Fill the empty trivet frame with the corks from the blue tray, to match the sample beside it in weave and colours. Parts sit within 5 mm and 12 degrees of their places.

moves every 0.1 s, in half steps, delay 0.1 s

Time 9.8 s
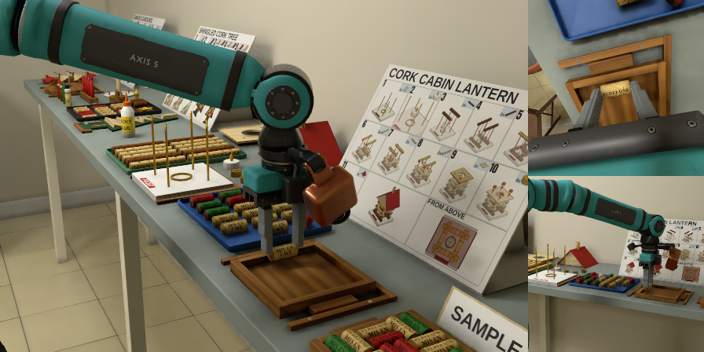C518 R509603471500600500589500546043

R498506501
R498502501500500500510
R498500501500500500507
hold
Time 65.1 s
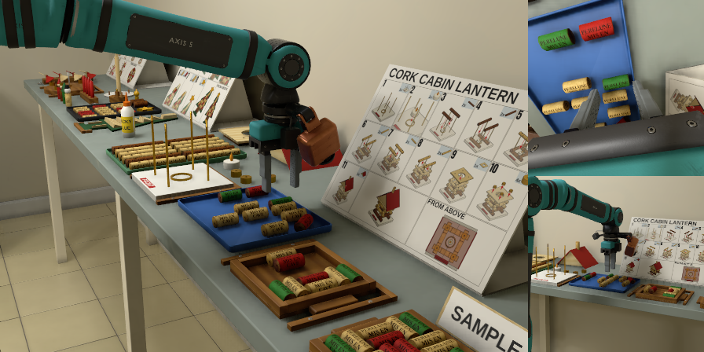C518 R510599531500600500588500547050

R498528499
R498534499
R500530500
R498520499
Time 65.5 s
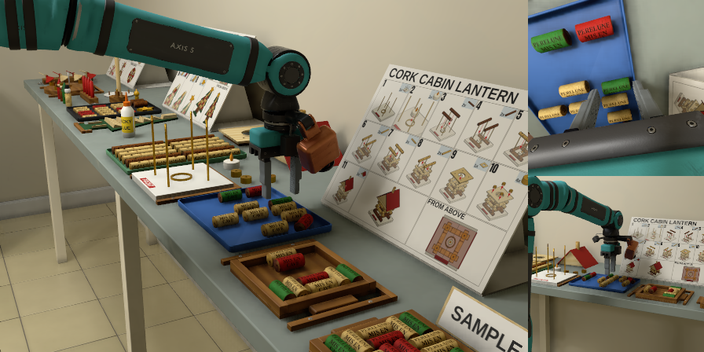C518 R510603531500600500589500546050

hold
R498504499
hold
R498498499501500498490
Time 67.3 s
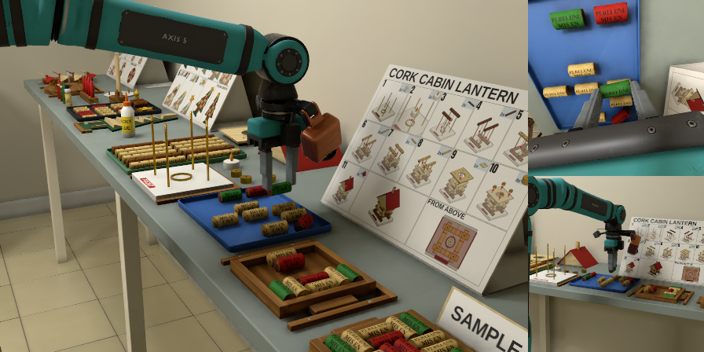C518 R509595521500600501577499564043

R470488341498398499500
R471496337498394499500
R471498335498392499500
R469498335498392499500
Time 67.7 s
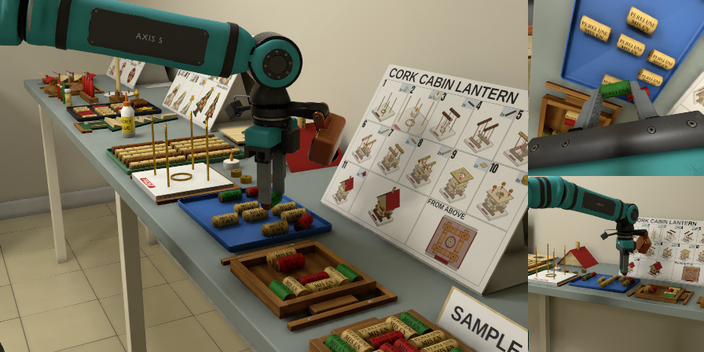C518 R505594497500600501532499595043

R469500335498394499500
R469508343498398499500
R473518357498406499500
R479520386498426499500
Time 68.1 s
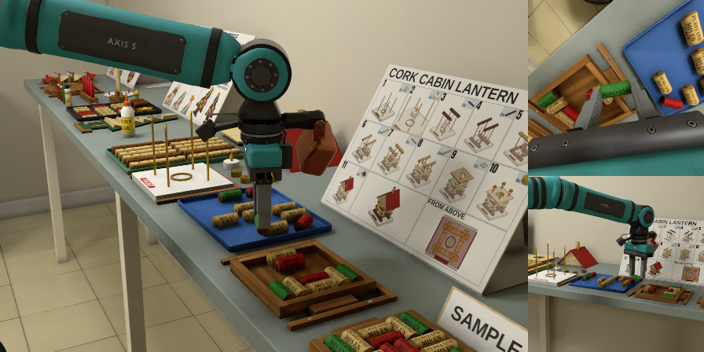C518 R500595470500600501472499596043

R483518416498446499500
R489512451498468499500
R493506475
hold
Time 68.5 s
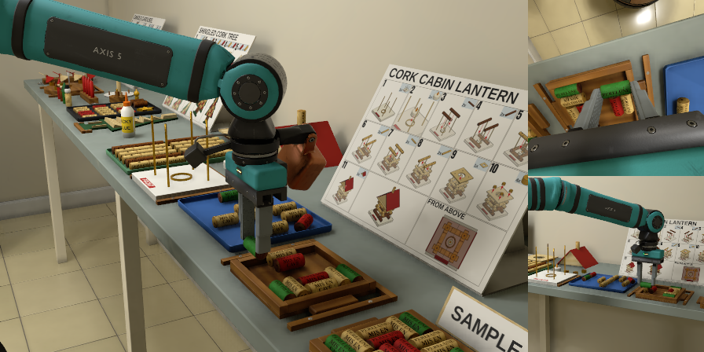C518 R499597462500600501455500589043

hold
hold
hold
R498514501
R498530501
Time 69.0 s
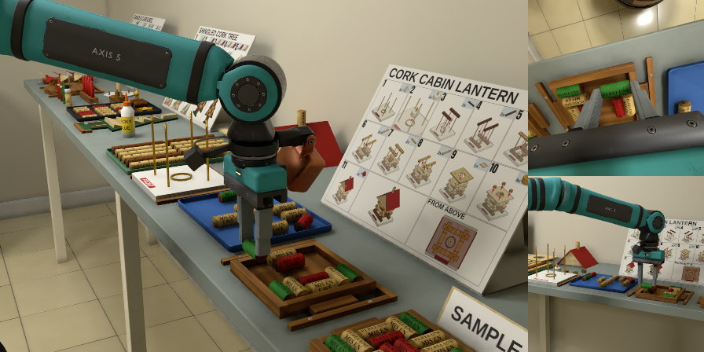C518 R498598462500600500454500589043

R496538501
R496534501
R496524501
R496514501
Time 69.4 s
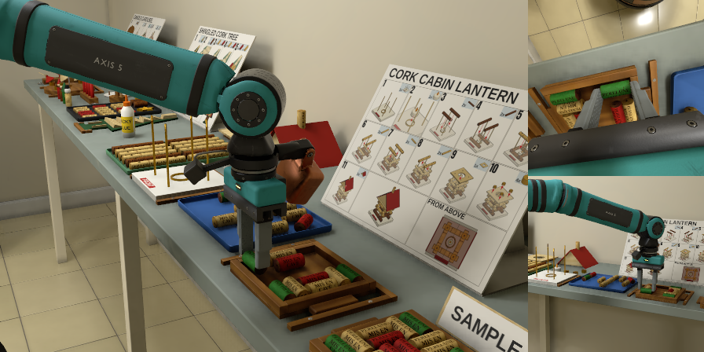C518 R498603462500600500455500589043

hold
R498502501500500500510
R498500501500500500507
hold
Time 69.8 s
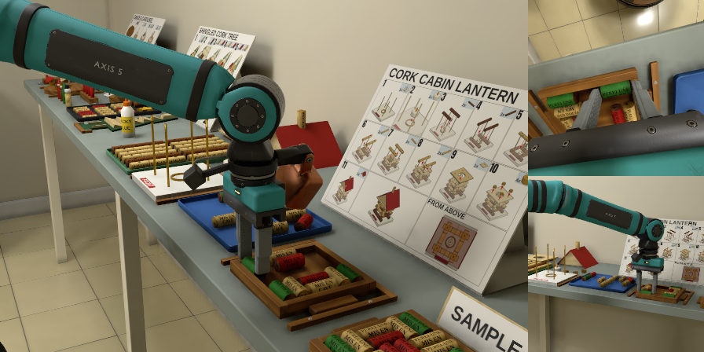C518 R498605462500600500455500589050

hold
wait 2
R498482499
R498468501500502500500
R495454515500514500500
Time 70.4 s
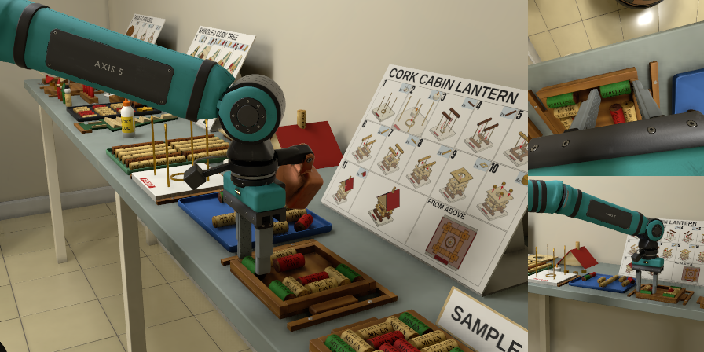C518 R498603462500600500455500589050

R489450536500532500500
R480456569500562500500
R471466598500590500500
R465480619500608500500
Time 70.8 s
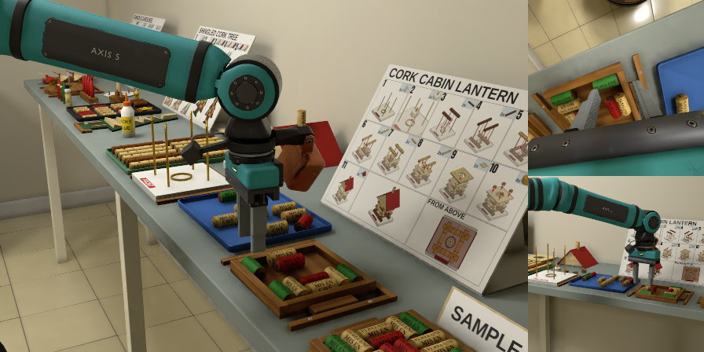C518 R496597470500600500479500598050

R463488627500616500500
R462494629500618500500
R462496629500620500500
R463502627502618499500
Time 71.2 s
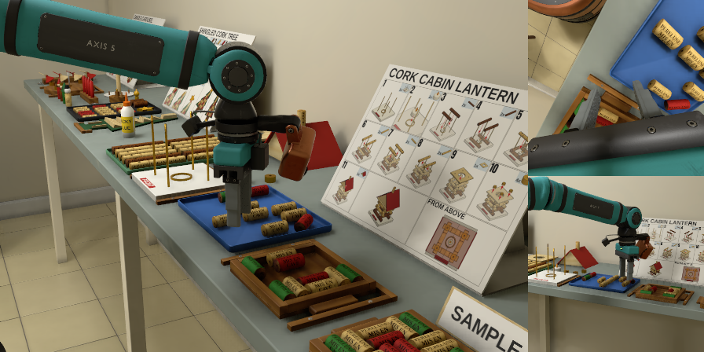C518 R490596492500600499547501588050

R464512623502614499500
R466518607502600499500
R474518582502578501500
R484514554502552501500
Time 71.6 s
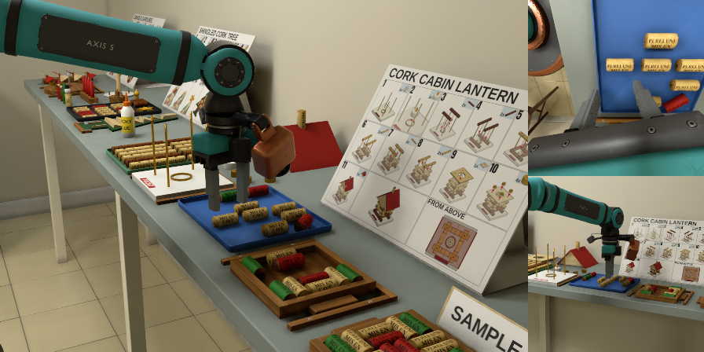C518 R486598507501600500582500557050

R492508529
hold
hold
R498498501500502500500
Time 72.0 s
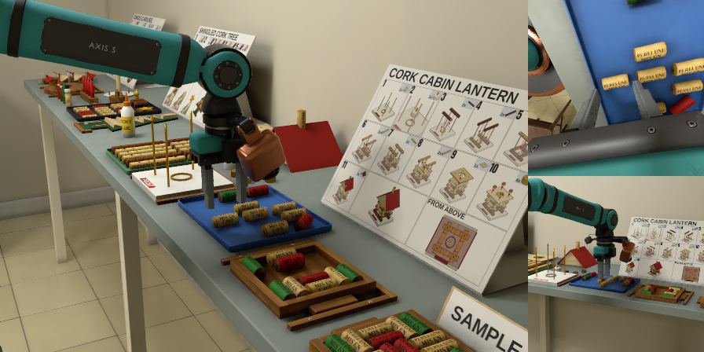C518 R485599510500600500589500547050

hold
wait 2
R498514499
R498528499
R498536499
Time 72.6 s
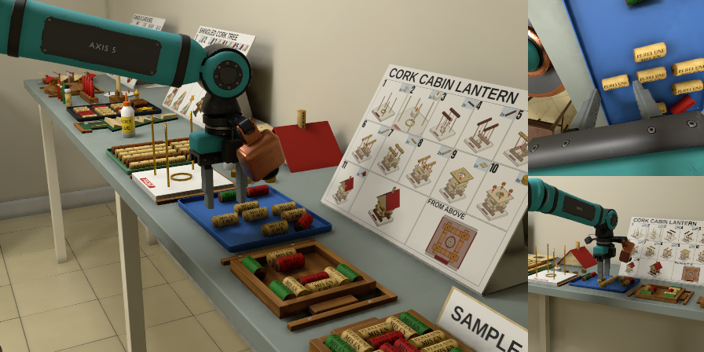C518 R485601510500600500589500546050

R498530499
R498520499
hold
hold
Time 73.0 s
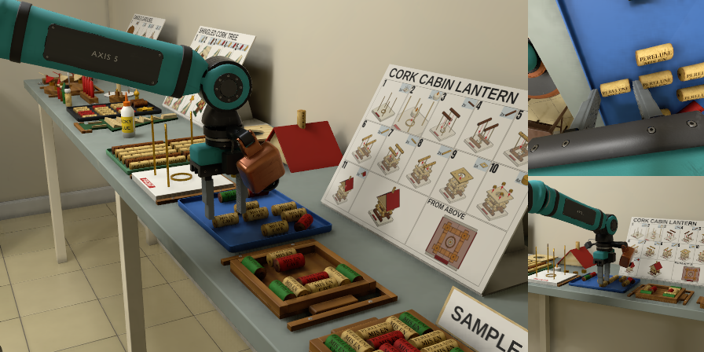C518 R485605510500600500589500546050

hold
R498498499500500500490
hold
hold
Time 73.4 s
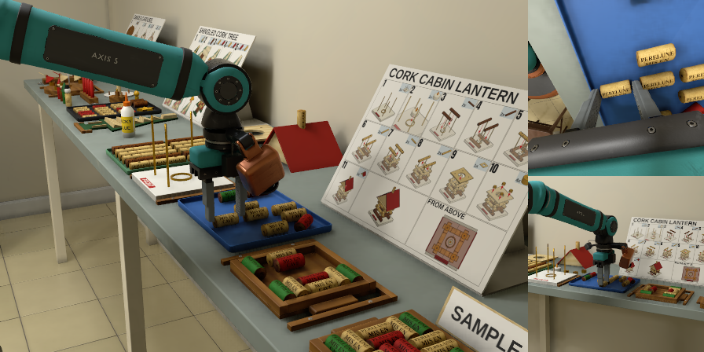C518 R485605510500600500589500546043

hold
R498498499500500500497
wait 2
R498474499
R499452498500498500500
R503436484500486500500
R510438467500468500500
